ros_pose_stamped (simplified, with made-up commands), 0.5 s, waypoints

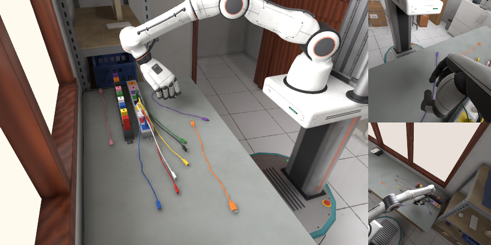R 586 -256 56, -17 -27 -95, -52 84 -15, 12, tips 24 43 154, 25 91 156, 9 62 105, -14 57 94, -30 55 84. Base. Camera 825 720 651, -25 -76 -61, -95 31 0
pose: {position: {x: 0.5863, y: -0.2557, z: 0.0560}, orientation: {x: 0.259, y: -0.952, z: 0.110, w: 0.121}}
gripper: {position: 0.0121}
thumb: {thumb_x: 0.0244, thumb_y: 0.0427, thumb_z: 0.1544}
index: {index_x: 0.0245, index_y: 0.0907, index_z: 0.1562}
middle: {middle_x: 0.0093, middle_y: 0.0615, middle_z: 0.1053}
ring: {ring_x: -0.0140, ring_y: 0.0573, ring_z: 0.0936}
little: {little_x: -0.0299, little_y: 0.0553, little_z: 0.0844}
base: {forward: 0.0000, left: 0.0000, turn_left: 0.000}

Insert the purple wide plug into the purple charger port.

pose: {position: {x: 0.6188, y: -0.3017, z: 0.0438}, orientation: {x: 0.449, y: -0.873, z: 0.154, w: 0.114}}
gripper: {position: 0.0119}
thumb: {thumb_x: 0.0245, thumb_y: 0.0428, thumb_z: 0.1544}
index: {index_x: 0.0241, index_y: 0.0904, index_z: 0.1562}
middle: {middle_x: 0.0092, middle_y: 0.0615, middle_z: 0.1054}
ring: {ring_x: -0.0141, ring_y: 0.0573, ring_z: 0.0936}
little: {little_x: -0.0295, little_y: 0.0552, little_z: 0.0845}
base: {forward: 0.0000, left: -0.0017, turn_left: 0.000}
